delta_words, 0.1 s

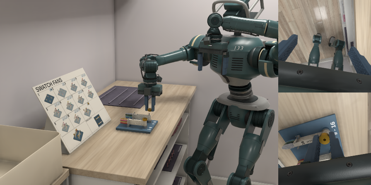R 53 517 1589, 0 100 0, 94 0 -34, 21. L 312 292 1433, 0 100 0, -72 0 70, 110. Base. Camera 1399, 0 26 96, 100 0 0

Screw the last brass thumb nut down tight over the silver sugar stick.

R left 1 near 2 close 21 L right 0 B500500500
